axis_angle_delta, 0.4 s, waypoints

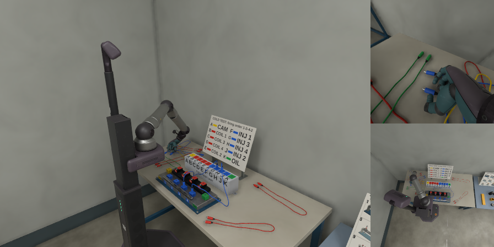R 438 310 19, -45 -28 -85, -20 96 -21, 17, tips 17 23 107, 17 67 107, 6 44 74, -10 40 66, -21 39 60. Base. Camera -528 -1233 903, 56 76 -32, 80 -60 -4

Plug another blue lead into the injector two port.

position: -0.4 -0.2 -1.3; rotation: 0.98 0.18 0.01 8.7; gripper: 1.2; thumb: 0.0 0.3 -0.1; index: 0.0 -0.2 -0.1; middle: 0.0 0.0 0.1; ring: 0.1 0.0 0.0; little: 0.0 0.1 -0.1
base: 0.0 0.0 0.0
